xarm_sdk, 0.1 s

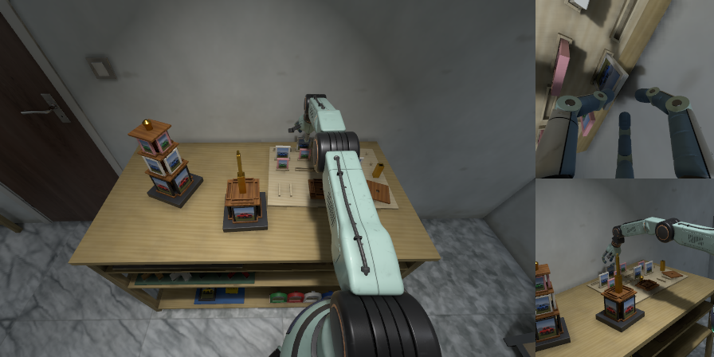R 676 -485 119, 40 -29 -87, 70 -52 49, 34, tips 0 -25 146, 21 12 146, -22 13 146. Base. Head -34 47. Camera 35 166 764, 56 -38 -74, -56 -83 0
arm.set_servo_cartesian([675.8, -484.9, 119.5, 150.6, -0.1, 53.7])
arm.set_gripper_position(203)
arm.move_thumb(0.0, -24.8, 146.5)
arm.move_index(21.4, 12.2, 146.4)
arm.move_middle(-21.9, 12.7, 146.5)
base.move(0.0, 0.0, 0.0)
head.move(-34.0, 47.3)

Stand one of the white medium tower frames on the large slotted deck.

arm.set_servo_cartesian([675.3, -485.8, 110.5, 150.6, -0.1, 53.7])
arm.set_gripper_position(206)
arm.move_thumb(0.0, -25.1, 146.7)
arm.move_index(22.2, 12.4, 146.8)
arm.move_middle(-22.1, 13.0, 146.8)
base.move(-0.1, -0.1, 0.0)
